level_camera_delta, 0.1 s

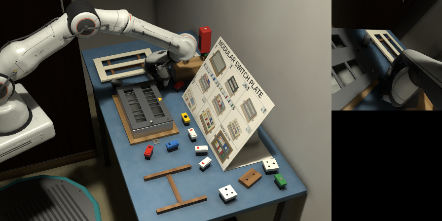R -48 1157 1448, -4 100 4, -67 -5 74, 7, tips 24 46 155, 25 88 157, 9 61 106, -14 57 94, -30 55 85. Base. Camera 1155, 0 67 74, 100 1 0

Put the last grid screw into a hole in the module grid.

R500502500500500500501t500500500i500500500m500500500r500500500l500500500
